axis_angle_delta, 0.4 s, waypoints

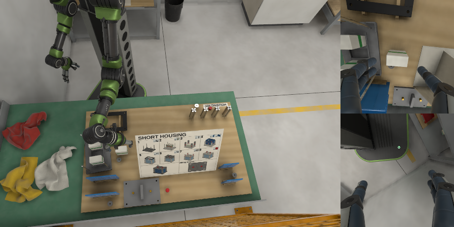R 128 -222 677, 0 0 -100, 100 0 0, 126, tips 0 -75 146, 12 74 147, -12 74 147. L 517 449 964, 0 0 -100, -52 86 1, 88, tips 0 53 146, 12 -52 147, -12 -52 146. Base. Camera 717 747 2075, -40 -12 -91, -41 91 7

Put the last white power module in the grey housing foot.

right position: 0.0 0.0 0.0; index: 0.0 0.0 0.0; middle: 0.0 0.0 0.0
left position: 0.0 0.0 -1.1; rotation: -0.12 -0.95 -0.28 0.3; gripper: 8.8; thumb: 0.0 0.0 0.0; index: 0.0 -0.1 -0.1; middle: 0.0 0.0 0.0
base: 0.0 0.0 0.0
